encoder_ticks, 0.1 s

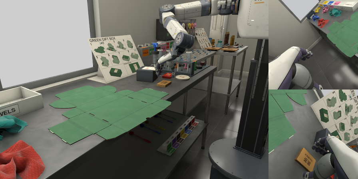R joints 81 53 -109 106 59 -103 128, 449 -361 74, -27 -8 -96, 27 -96 0, 68, tips 15 5 124, 21 89 125, 4 89 125, -13 89 121, -27 89 109. L joints 107 13 -81 102 72 -98 87, 499 -51 401, 0 0 -100, -100 0 0, 96, tips 15 12 123, 21 -106 124, 4 -106 125, -13 -107 122, -28 -104 102. Torso joints 739. Base. Camera 1297 255 348, -66 -68 -33, -71 70 -2
2966,2648,807,3256,2715,881,3506,68,15,5,124,21,89,125,4,89,125,-13,89,121,-27,89,109,3267,2191,1129,3213,2866,928,3037,96,15,12,123,21,-106,124,4,-106,125,-13,-107,122,-28,-104,102,739,0,0,2048

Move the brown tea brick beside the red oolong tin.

2954,2659,800,3256,2699,896,3506,70,15,3,124,21,90,125,4,89,125,-13,91,121,-27,92,108,3267,2190,1129,3212,2866,928,3037,96,15,12,123,21,-106,124,4,-106,125,-13,-107,122,-28,-104,102,739,0,0,2048
